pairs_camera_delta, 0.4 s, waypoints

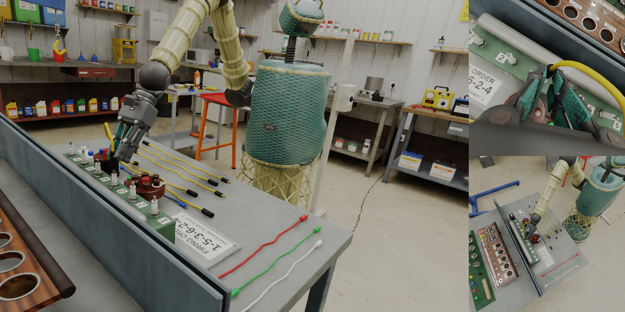R -299 -7 780, -33 92 -22, -90 -23 38, 13. Base. Camera 467, 11 -93 -34

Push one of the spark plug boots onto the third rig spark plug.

position x=-2 y=+17 z=+6 rotation rx=-0.1 ry=+0.0 rz=+0.0 grip=-13 | base forward=+0 left=+0 turn_left=+0.0
